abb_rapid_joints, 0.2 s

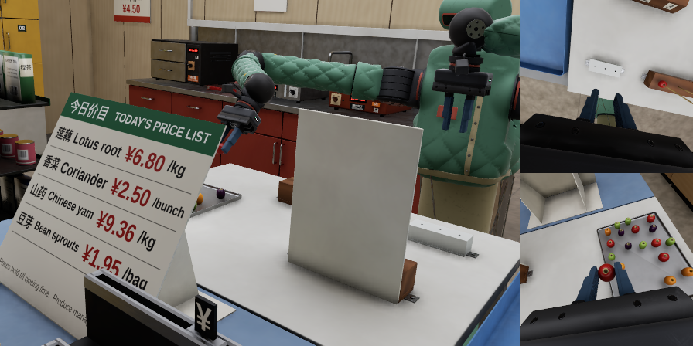R joints 107 73 -107 111 55 -59 -119, 829 -509 166, 70 -14 -70, -20 -98 0, 29. L joints 107 34 -90 102 -74 96 -121, 745 58 289, 0 0 -100, -16 -99 0, 28. Torso joints 610. Base. Camera 1923 207 476, -84 -46 -28, -49 87 5
T_ROB_R: MoveAbsJ [106.7,73.2,-107.5,111.5,55.1,-59.4,-119.4], vmax, fine, tool0;
T_ROB_R: g_MoveTo 28.7;
T_ROB_L: MoveAbsJ [107.3,33.6,-90.2,101.5,-74.4,95.8,-120.7], vmax, fine, tool0;
T_ROB_L: g_MoveTo 27.7;
Set_torso [610.4];
Set_base [0.0,0.0,0.0];

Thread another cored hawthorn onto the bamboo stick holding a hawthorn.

T_ROB_R: MoveAbsJ [109.8,71.7,-107.5,114.6,56.7,-63.0,-117.6], vmax, fine, tool0;
T_ROB_R: g_MoveTo 24.9;
T_ROB_L: MoveAbsJ [107.3,33.6,-90.2,101.6,-74.4,95.8,-120.7], vmax, fine, tool0;
